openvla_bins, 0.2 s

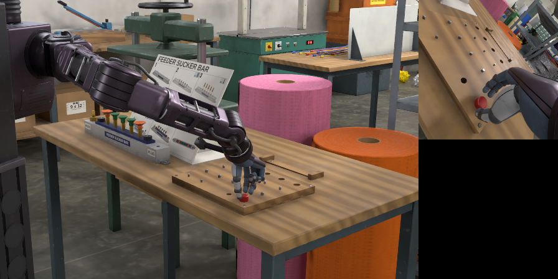R 82 123 1437, 0 96 27, 53 -23 82, 30, tips 13 18 105, 20 61 105, 5 60 106, -8 34 55, -17 33 50. Base. Camera 550, 0 -96 -27

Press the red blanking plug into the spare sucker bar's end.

127 132 130 128 128 128 94 128 128 128 128 128 128 128 128 128 128 128 128 128 128 128 128 128 128
